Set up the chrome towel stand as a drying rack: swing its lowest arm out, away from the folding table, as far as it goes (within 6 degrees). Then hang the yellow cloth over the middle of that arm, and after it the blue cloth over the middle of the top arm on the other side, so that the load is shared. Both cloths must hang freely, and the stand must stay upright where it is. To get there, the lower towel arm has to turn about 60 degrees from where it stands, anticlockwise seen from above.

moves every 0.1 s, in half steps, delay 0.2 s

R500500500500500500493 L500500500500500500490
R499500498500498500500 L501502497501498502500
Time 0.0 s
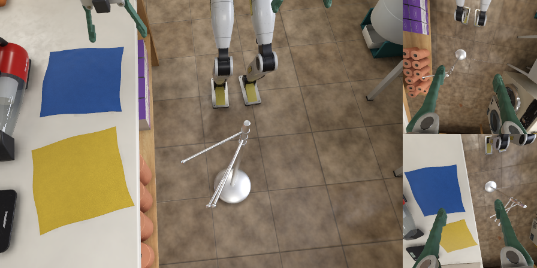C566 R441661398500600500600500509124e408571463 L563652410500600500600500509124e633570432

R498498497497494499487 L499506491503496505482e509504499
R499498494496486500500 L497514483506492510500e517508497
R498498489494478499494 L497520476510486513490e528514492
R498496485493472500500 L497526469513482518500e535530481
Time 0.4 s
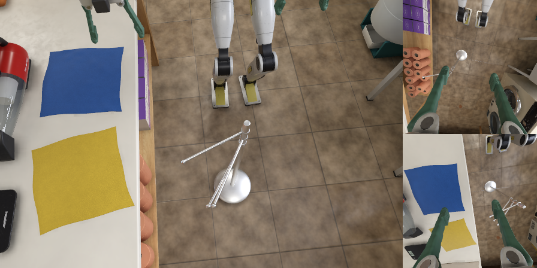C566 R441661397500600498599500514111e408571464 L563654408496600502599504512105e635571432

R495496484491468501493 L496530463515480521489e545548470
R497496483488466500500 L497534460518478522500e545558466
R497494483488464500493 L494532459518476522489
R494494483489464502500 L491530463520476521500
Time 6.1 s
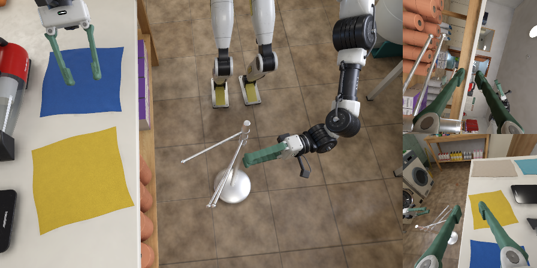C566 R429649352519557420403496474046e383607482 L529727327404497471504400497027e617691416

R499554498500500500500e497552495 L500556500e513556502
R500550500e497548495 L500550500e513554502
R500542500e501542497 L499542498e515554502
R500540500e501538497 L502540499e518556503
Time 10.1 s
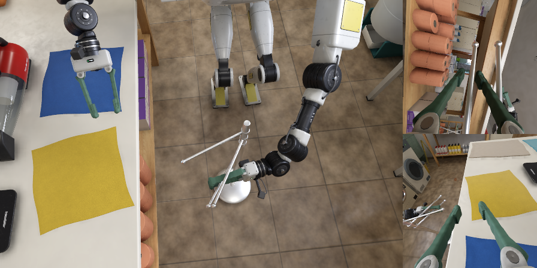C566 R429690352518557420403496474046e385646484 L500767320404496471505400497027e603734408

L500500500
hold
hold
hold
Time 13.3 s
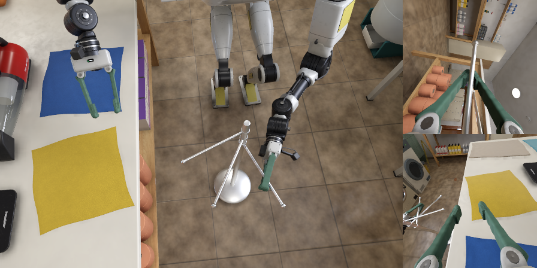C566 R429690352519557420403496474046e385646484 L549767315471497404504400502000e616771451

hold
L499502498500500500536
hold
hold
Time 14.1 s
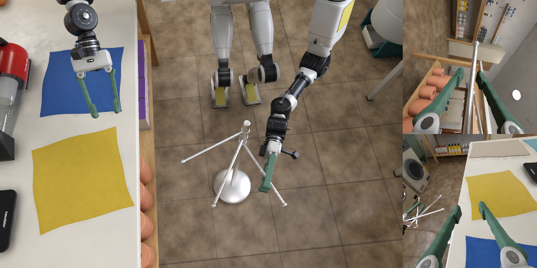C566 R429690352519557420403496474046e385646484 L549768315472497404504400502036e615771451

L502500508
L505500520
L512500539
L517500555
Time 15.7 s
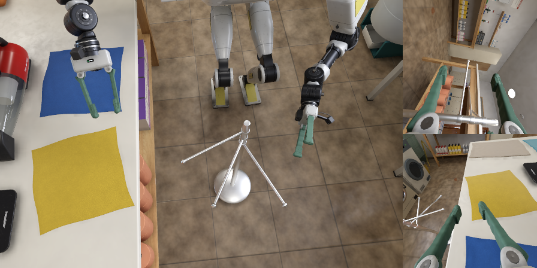C566 R429690352519557420403496474046e385646484 L593768353472497404505400501124e659770490

L559500527
L538500516
L519500507
L507500503
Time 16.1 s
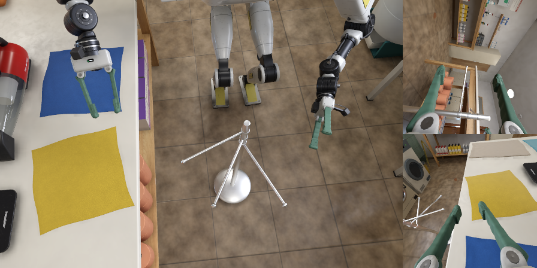C566 R429690352519557420403496474046e385646484 L606768360472497404505400502124e670764498

hold
hold
hold
L500498500
R500502500 L500494500e493498504
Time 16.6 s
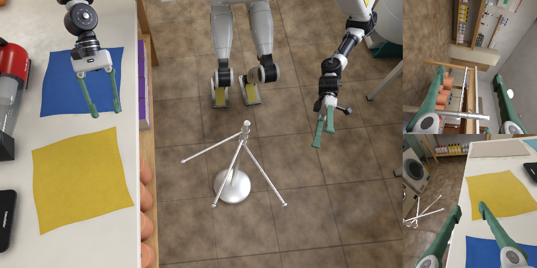C566 R429690352519557420403496474046e385646484 L607768360472497404505400502124e671763498

Re496496498 L500488500e490494506
Re493494497 L500484500e490488506
R499502498e493490497 L502480499497500499500e491484505
Re493488497 L500478500e493480504
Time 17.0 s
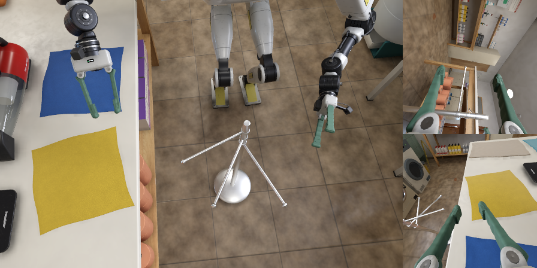C566 R429690352519557420403496474046e384646483 L607765360472497404505400502124e669762499

Re493488497 L498476501500500500500e493476504
Re491486496 L500472500e493472504
Re491484496 L500468500e491468505
Re491482496 L500466500e491464505
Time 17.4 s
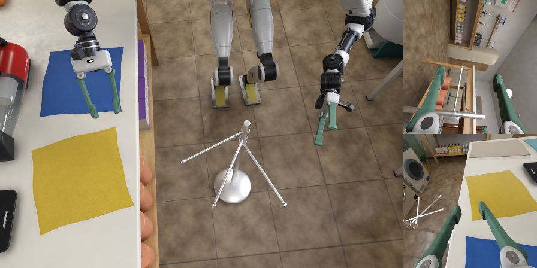C566 R428690352519557420403496474046e383643483 L607759360472496404505400503124e668757500

Re491482496 L500464500e493462504
Re492482495 L500460500e493462504
R500502500e492482495 L500460500e493462504
Re492480495 L502458499e495462503
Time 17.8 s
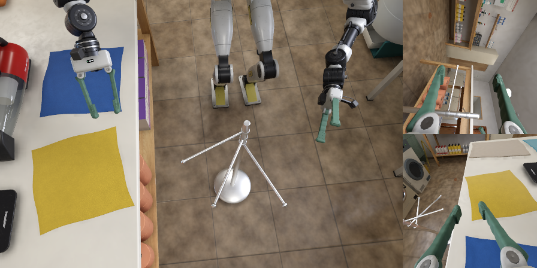C566 R428690352519557420403496474046e381639481 L607751360472496404504400503124e666749501

Re493482497 L500458500e497462502
Re493482497 L500458500e497462502
Re495482496 L500456500e495462503
Re495480496 L500456500e497462502
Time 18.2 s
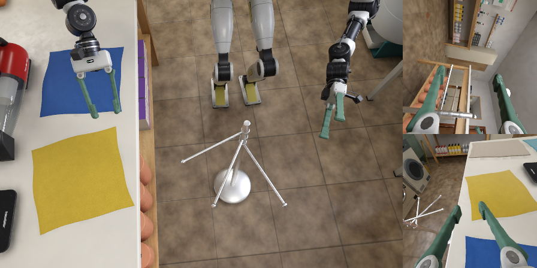C566 R428690352519558420403496474046e379635480 L607740360472496404504400503124e665740502

Re495480496 L500460500e497462502
R501500502e495480496 L500462500e495462503
Re496480498 L500460500e495462503
Re497482495 L500462500e497464502
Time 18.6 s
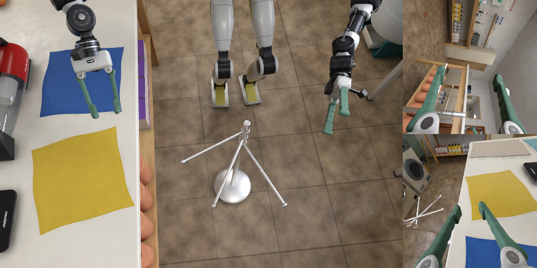C566 R428690352519558420403496474046e378630479 L607732360472496404504400503124e664732503

Re497482495 L500466500e497466502
R500500500e498482497 L500468500e495466503
Re498482497 L500470500e494466501
Re498484497 L500472500e496470500
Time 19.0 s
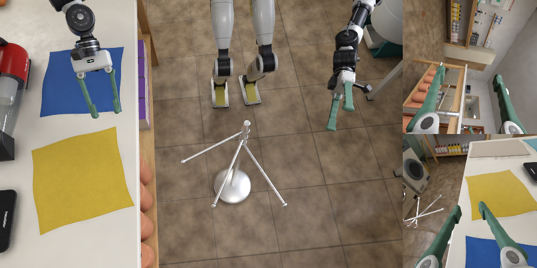C566 R429690352519557420403496474046e378626478 L607724360472496404504400503124e663724503

R500500500e498488497 L500478500e497478502
Re499492498 L500482500e497484502
R500498500e499492498 L500484500e498486501
R500496500 L500488500e498490501
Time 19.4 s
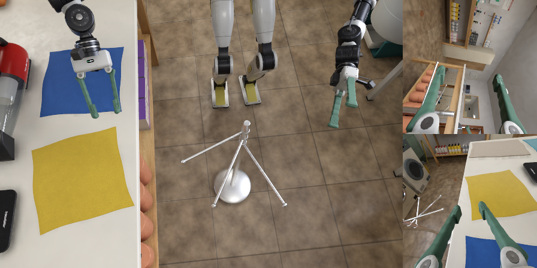C566 R428690352519558420403496474046e378624478 L607719360472496404505400503124e662719504

L500494500e498494501
Le498498501
hold
hold
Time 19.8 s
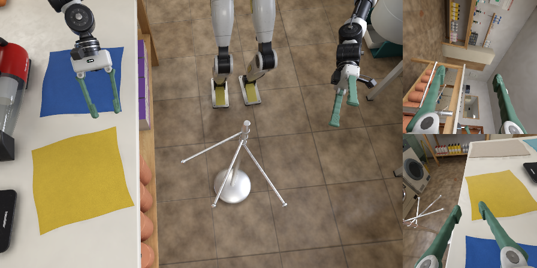C566 R428690352519557420403496474046e378623477 L607718360472496404504400503124e662717504

hold
R501502490503500501500
R502506480508500502500
R501512467517500504500
R499516456522500505500
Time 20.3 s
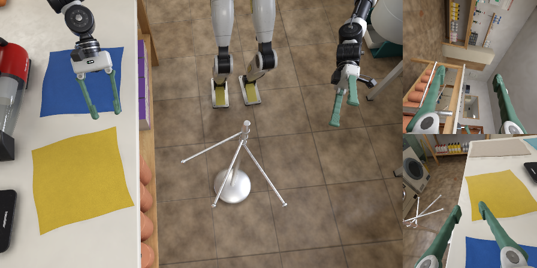C566 R429691350518560422403496474046e378626475 L607717360472496404504400503124e662717504

R500518451524500504500
R501518448526500505500
R503518447528500507500
R505518443528500507500
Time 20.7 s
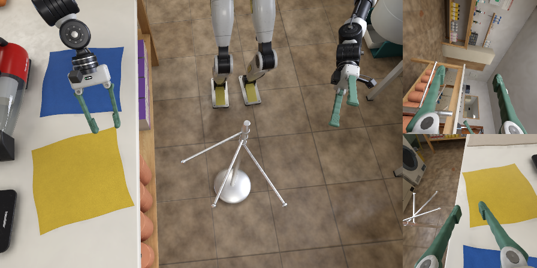C566 R429695340517573434404498473046e383646457 L607717360472496404504400503124e662717504

R505520443530502507500
R504520446529502508500
R506516449526500508500e566468401
R505514455523500507500e557446418
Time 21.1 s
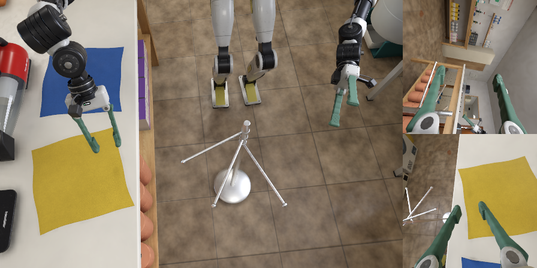C566 R430699328514586451404500472046e398651431 L607717360472496404504400503124e662717504

R500508465518500506500e548450437
R499506475512502504500e538462455
R497504488507502503500e521480477
R498500497e506492494
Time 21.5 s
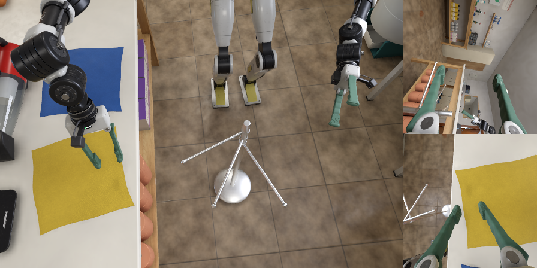C566 R431702319511593464404501472046e409641416 L607717360472496404504400503124e662717504

hold
hold
R501510497
R501520497e498502501
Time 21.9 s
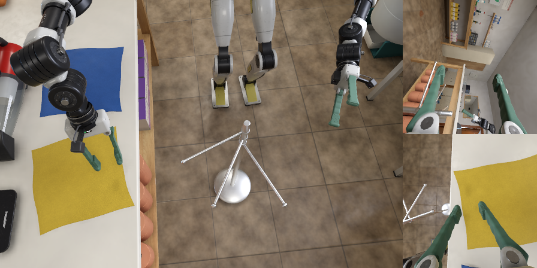C566 R430702319511593464404500472046e410640415 L607717360472496404504400503124e662717504

R502528499e494502506
R501530497e494500506
R502528499e494498506
R500520500e494500506
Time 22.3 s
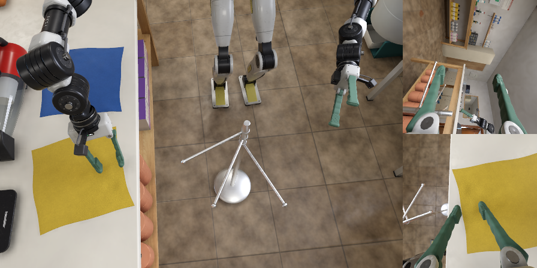C566 R431708319510593464404500472046e409641416 L607717360472496404504400503124e662717504

R500514500
R500508500
R500506500
hold
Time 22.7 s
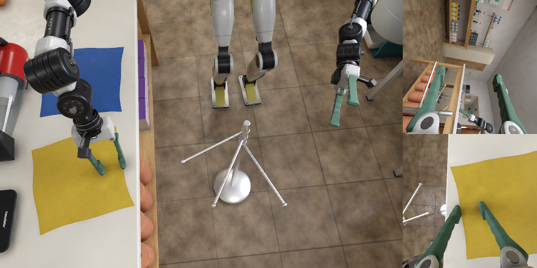C566 R431710319510593464404500472046e409641416 L607717360472496404504400503124e662717504

hold
R500508500500498500490
R503508501500498500490
R503510501500500500490
R503510501500500500490
R501510502502500499490
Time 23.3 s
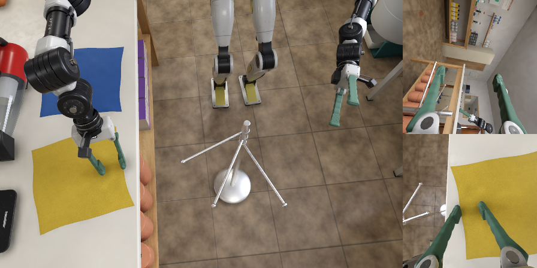C566 R431710319510592463404500472041e408641417 L607717360472496404504400503124e662717504

R501512502502500499490
R503512501500500500490
R504512502500500500490
R503512501502500499491
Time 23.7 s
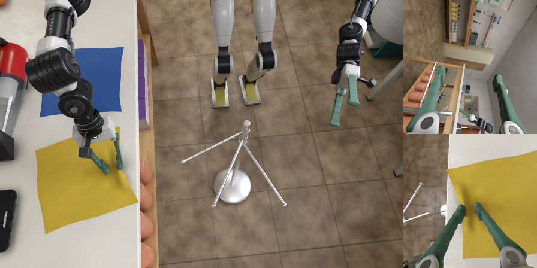C566 R431711319510592463404499472023e408641417 L607717360472496404504400503124e662717504

R503512501503500501492
R503510501502500499495
R504510502
R501508502
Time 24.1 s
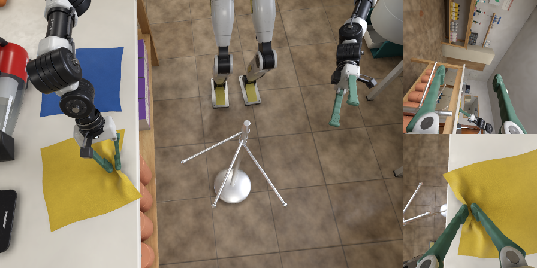C566 R432711319510593463404499472006e408641417 L607717360472496404504400503124e662717504

R501500502
R500482500e499482498
R500462500500500496490e494466501
R501438497501498490500e497450502
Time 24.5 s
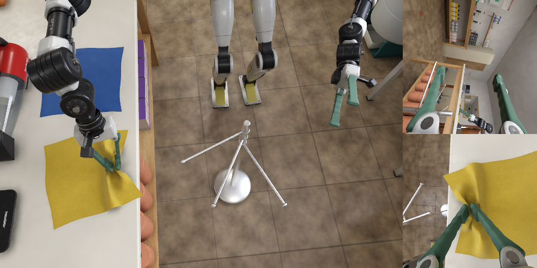C566 R432710319511593464404500472002e408640417 L607717360472496404504400503124e662717504

R501420497501498486500e498440501
R502406496499498479500e496432505
R503398493499498475500e499426503
R500394493499498475500e511426498
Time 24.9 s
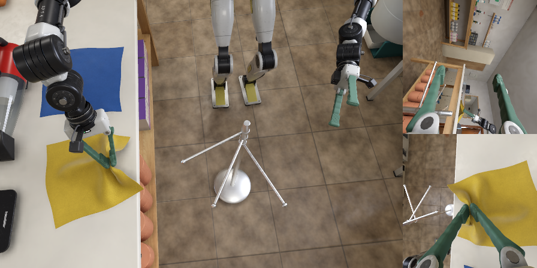C566 R432695318519591463405508471002e407627417 L607717360472496404504400503124e662717504

R502392492500498477500e522426494 Le498500501
R504394488501498478500e535420488 L500500500
R504400488501498483500e550428479
R506400487499498484500e560430475 L502494499500500500500
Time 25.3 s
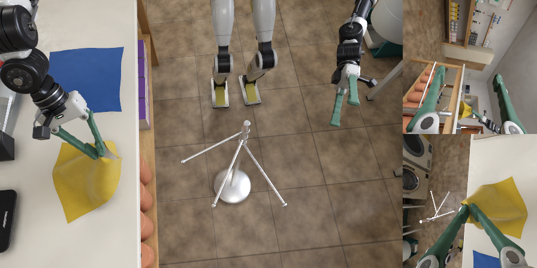C566 R433672317536586464408526470002e411611416 L607718360472496404504400502124e662717504

R504422491502498487500e567442471
R502446492500498493500e555464475
R503464493500500496500e534482484
R501484497
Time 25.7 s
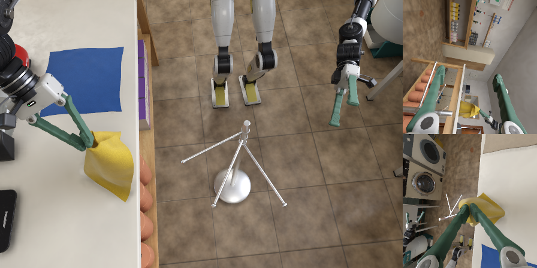C566 R433652314546581464412536468002e425598411 L607717360472496404504400502124e662717504

hold
hold
hold
hold
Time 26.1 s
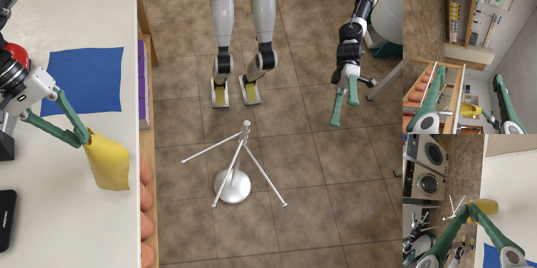C566 R434649314547581464413537468002e427597410 L607717360472496404504400502124e662717504

R500500500
R500500500
hold
hold
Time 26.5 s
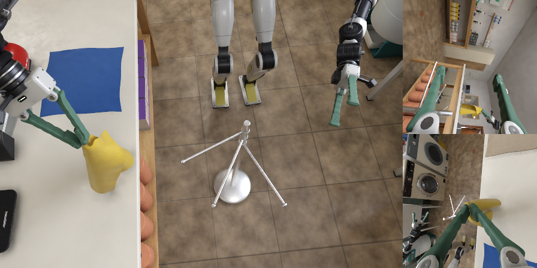C566 R434649314547581464413537469002e427597410 L607717360472496404504400502124e662717504

hold
hold
R513502502e481500512
R528504504e463502523
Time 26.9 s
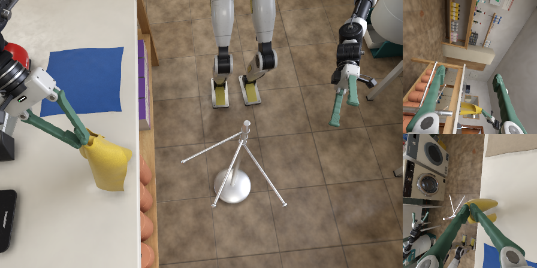C566 R434649314547581464413537469002e427597410 L607717360472496404504400502124e662717504

R548506506e454508528
R568508508499500498500e453518527 L500500500
R588510509
R601510511
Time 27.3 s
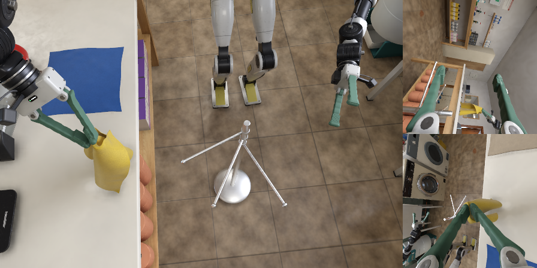C566 R442651315547581464412537469002e418599415 L607717360472496404504400502124e662717504

R608512511499502498500
R608516511
R605526506
R600534499501496497500
